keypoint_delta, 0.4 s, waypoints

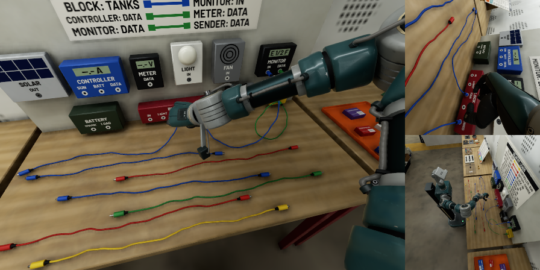R -57 401 455, 11 74 66, -99 3 13, 14, tips 17 26 107, 17 68 108, 7 43 74, -10 40 66, -22 39 60. Base. Head -12 45. Camera 522, 0 71 71, 100 0 0

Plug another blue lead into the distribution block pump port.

R506541539576504431583509470i500500500m500500500r500500500l500500500 B500500500
